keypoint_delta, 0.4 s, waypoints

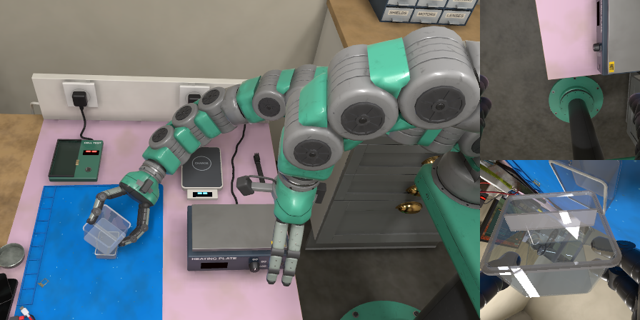R -198 876 565, -46 27 -84, 79 57 -25, 65, tips 0 -46 145, 12 37 147, -12 35 146. L 128 622 410, 0 100 0, 9 0 100, 126, tips 0 75 145, 12 -74 147, -12 -74 147. Camera 957, 7 74 67, 100 -10 0

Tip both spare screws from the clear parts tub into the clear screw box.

R499500501513507496490490503t500509500i500492499m500493499 L500500500
